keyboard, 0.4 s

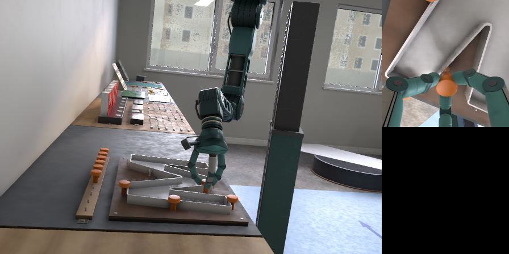R 84 351 1022, 1 100 1, -13 -1 99, 24, tips 0 -18 151, 18 10 151, -19 11 151. Base. Camera 422, 2 19 98, 99 -11 0

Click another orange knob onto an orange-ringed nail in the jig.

> f19 w1 z8 index -1 0 0
